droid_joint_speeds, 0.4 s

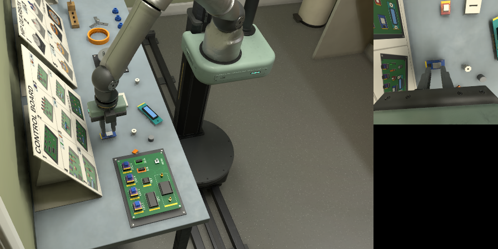R joints 63 41 -1 99 1 40 -68, 281 -484 46, 0 0 -100, -6 100 0, 22. Torso joints 530. Base. Camera 1128 -618 1087, -59 29 -76, 31 94 11

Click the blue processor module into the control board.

[0.01, 0.04, 0.00, 0.00, 0.01, -0.03, 0.01, 0.80, 0.000, 0.000, 0.000, 0.000]
